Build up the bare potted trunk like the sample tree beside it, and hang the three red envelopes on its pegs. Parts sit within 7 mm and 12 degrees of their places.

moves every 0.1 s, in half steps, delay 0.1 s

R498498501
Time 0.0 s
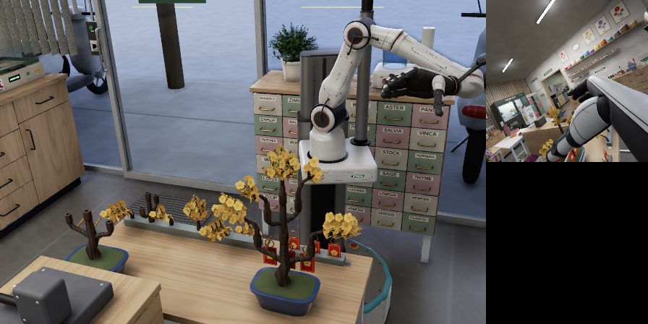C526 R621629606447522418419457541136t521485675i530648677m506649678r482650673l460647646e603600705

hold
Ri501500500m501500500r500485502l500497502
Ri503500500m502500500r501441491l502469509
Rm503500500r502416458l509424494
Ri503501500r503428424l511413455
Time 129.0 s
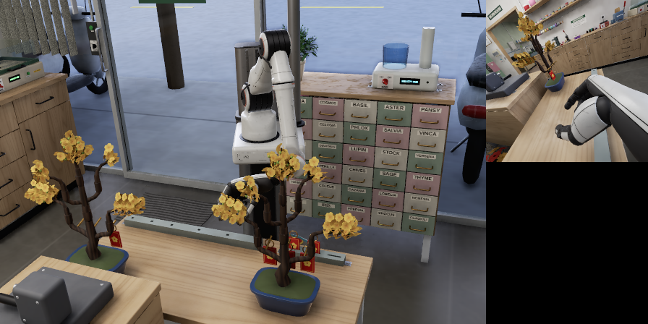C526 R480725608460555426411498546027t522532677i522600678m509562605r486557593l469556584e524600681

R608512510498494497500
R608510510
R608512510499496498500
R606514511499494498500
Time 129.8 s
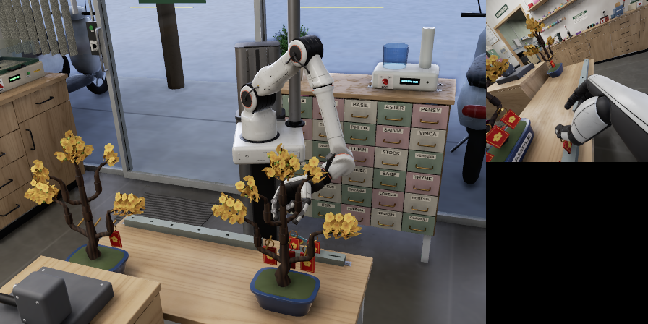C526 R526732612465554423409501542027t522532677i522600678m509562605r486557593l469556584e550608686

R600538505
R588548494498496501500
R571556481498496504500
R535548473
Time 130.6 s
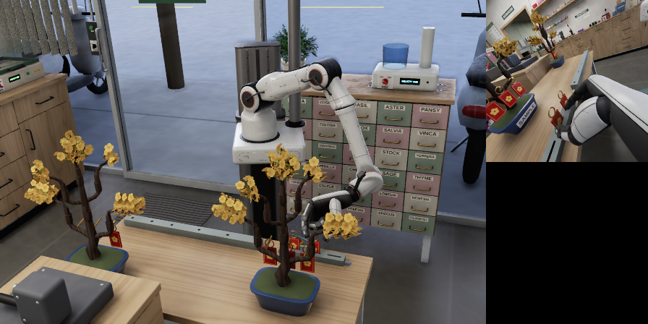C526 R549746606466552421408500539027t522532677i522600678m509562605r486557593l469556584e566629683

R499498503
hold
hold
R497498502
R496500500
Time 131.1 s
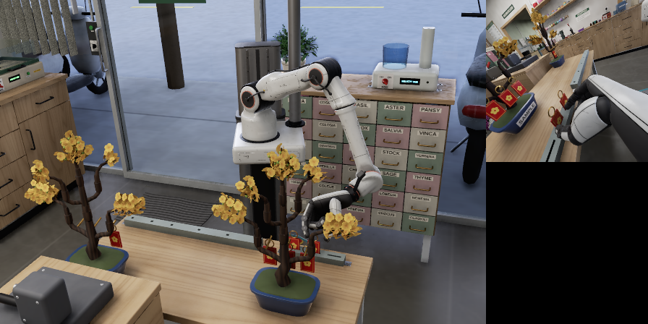C526 R549746606467552421408500539027t522532677i522600678m509562605r486557593l469556584e566629683

R496500500
hold
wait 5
R495504492
R491510482
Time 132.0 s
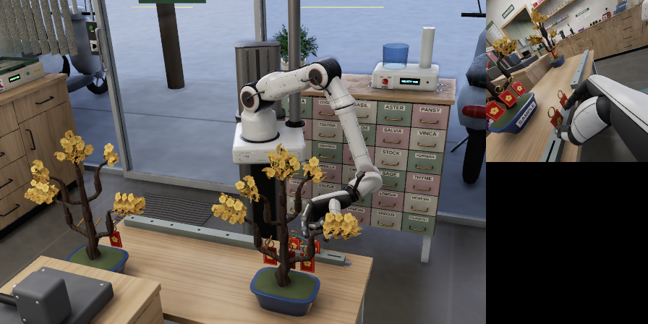C526 R549747606467552421408500539027t522532677i522600678m509562605r486557593l469556584e566629683

R488514477
R490512476500500500500
R490512480
R492510484
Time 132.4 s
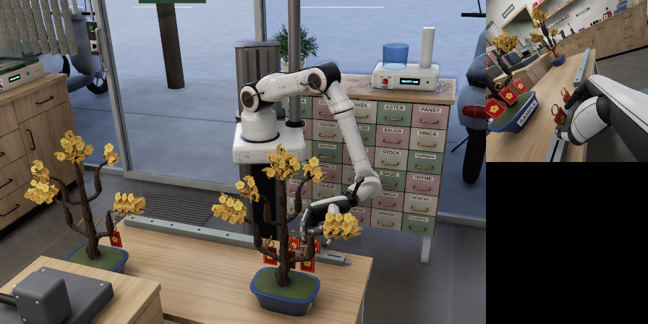C526 R547750601467552421408499539027t522532677i522600678m509562605r486557593l469556584e565633680

R495504492
R496500498
hold
hold
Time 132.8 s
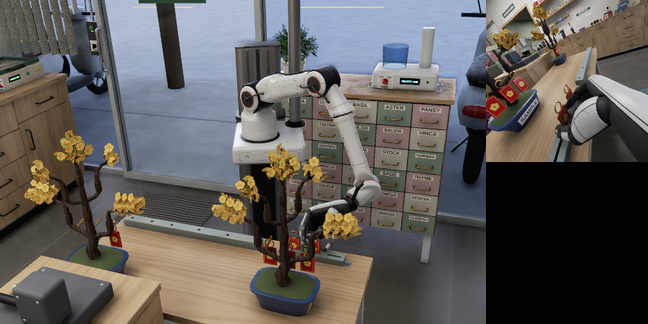C526 R546751599467552421408499539027t522532677i522600678m509562605r486557593l469556584e564634679

R499496503t500504500i500498500
R499494503t500506500i500496500
Rt500506500i500495500
R498492501i499495500
R499476506t500504499i500497499
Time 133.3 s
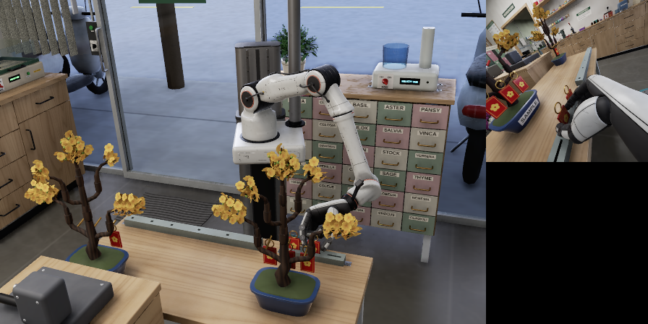C526 R546751599467552421408500539022t522536677i522598678m509562605r486557593l469556584e564634679

R500454507t500509498i501492498m500500497r500500497l501500498
R492440503t501515496i502487497m500499495r500500496l501501496
R479436497t501515496i502486497r500500496
R456444490500498500500t501515496i502485496m500500495r500500496l501501496
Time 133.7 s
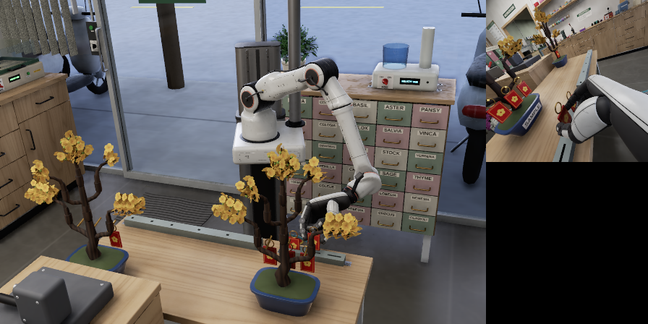C526 R546742599467552421408500538020t522538677i522597678m509562602r486557591l470556582e562627681

R434456489m500500495r500501496l501501497
R415470497r500501496l501501497
R403480507m500500496r500501496l500501497
R396490511500502500500m500500496r500501496l500501497
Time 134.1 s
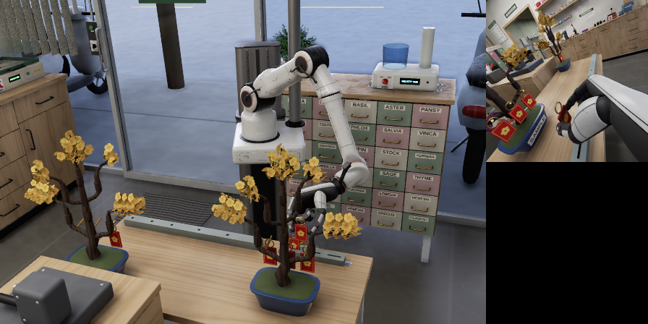C526 R532733597468552421407500537019t522539676i522596678m509562596r486558586l470558578e553616681

R395498510
R394502508500504500500m500501496r500501496l500501497
R392502509
R392500509500504500500
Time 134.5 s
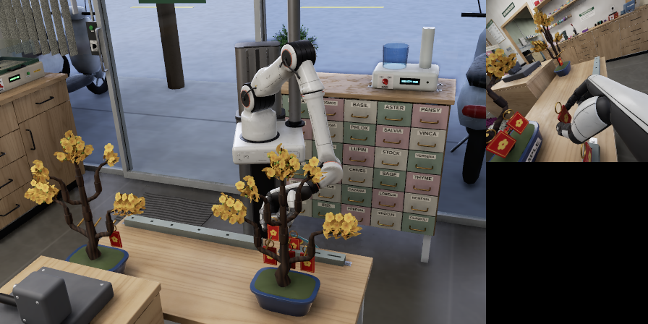C526 R510732599468553421407500538019t522539676i522596678m509562592r486559582l469559574e542610679

R394500508500504500500m500502498r499502499l500500499
R394498508500506500500
R394498508501506502500
R392496509501506502500
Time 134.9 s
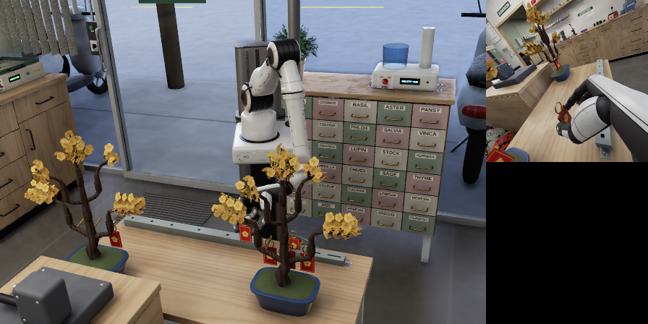C526 R486733600467553422408501540020t522539676i522596678m509564589r486560580l469559572e529607676

R393494511
R395492510500504500500
R396492511500506500500
R393492511499506503500
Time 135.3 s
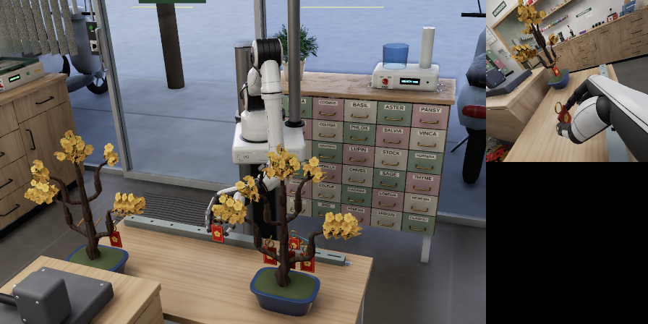C526 R466732602465554423409500542021t522539676i522596678m509565589r485561580l469559572e515605675

R394492512499504503500
R393492513500504500500
R394490515500504500500
R394488515498504501500
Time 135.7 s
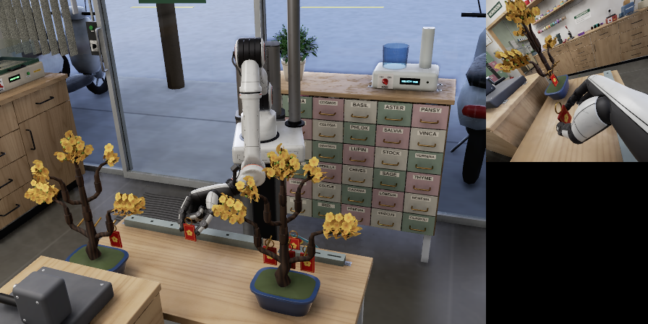C526 R440731605463554424410500544021t522539676i522596678m509565589r485561580l469559572e500604676

R395488514499504503500
R395488514
R396488516
R396488518
